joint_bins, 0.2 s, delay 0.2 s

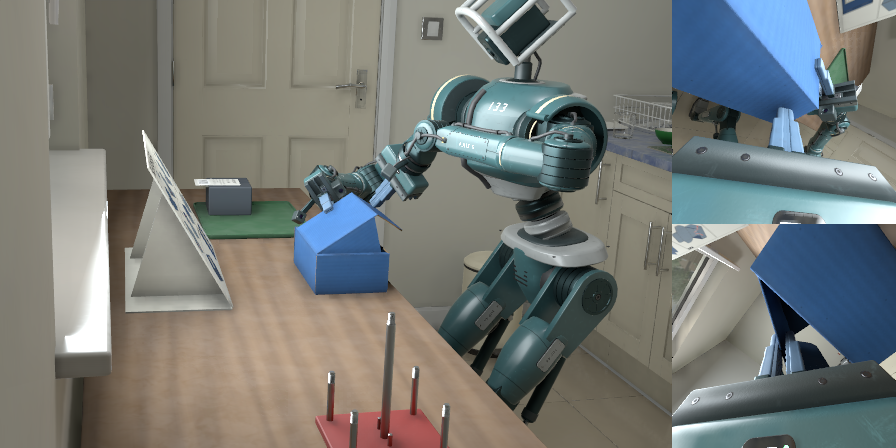R joints 37 31 -47 100 -75 35 -110, 487 33 921, 24 97 -11, -58 5 -81, 7. L joints 91 59 -89 130 87 -50 96, 401 80 951, 27 -60 -75, 30 -69 66, 0. Torso joints 321. Base. Camera 1149 1816 1376, -34 -91 -25, -94 34 4

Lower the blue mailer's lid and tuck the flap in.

118 125 132 130 127 125 99 12 122 128 126 126 121 134 128 1 128 128 128 128
